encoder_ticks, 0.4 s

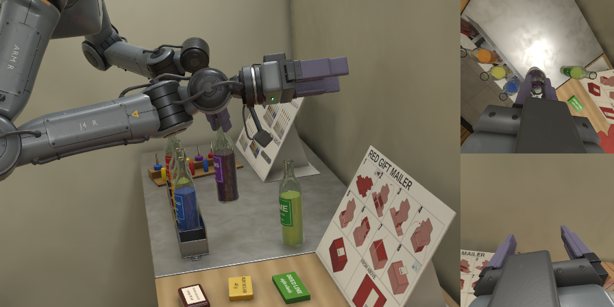R joints -33 29 2 134 23 -15 -8, 459 -365 544, 99 -13 3, -13 -87 47, 94. L joints 2 42 -54 125 48 -97 54, 342 237 310, 26 23 -94, 67 -75 0, 25. Torso joints 713. Base. Camera 128 -1399 788, 13 94 -32, 98 -17 -9
1671,2380,2068,3569,2304,1880,1962,94,2073,2521,1436,3472,2596,942,2658,25,713,0,0,2048

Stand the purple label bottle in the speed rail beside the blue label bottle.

1672,2380,2068,3568,2304,1880,1962,94,2231,2570,1138,3544,2420,877,3107,0,713,0,0,2048
